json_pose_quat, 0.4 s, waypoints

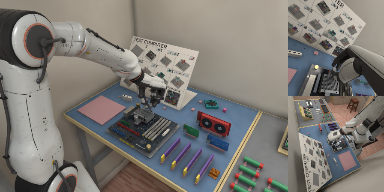R 567 215 77, 0 0 -100, 100 -1 0, 15, tips 22 48 176, 34 87 178, 9 81 177, -14 60 81, -32 58 73. Base. Camera 65 -424 667, 49 67 -56, 79 -61 -4
{"arm": {"position": [0.567, 0.215, 0.077], "rotation": [0.001, -0.711, -0.703, 0.001], "gripper": 0.015, "thumb": [0.022, 0.048, 0.176], "index": [0.034, 0.087, 0.178], "middle": [0.009, 0.081, 0.177], "ring": [-0.014, 0.060, 0.081], "little": [-0.032, 0.058, 0.073]}, "base": [0.000, 0.000, 0.000]}

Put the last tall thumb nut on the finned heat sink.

{"arm": {"position": [0.567, 0.215, 0.076], "rotation": [0.004, -0.791, -0.611, 0.002], "gripper": 0.014, "thumb": [0.021, 0.046, 0.177], "index": [0.034, 0.079, 0.178], "middle": [0.009, 0.082, 0.178], "ring": [-0.014, 0.057, 0.094], "little": [-0.030, 0.055, 0.085]}}
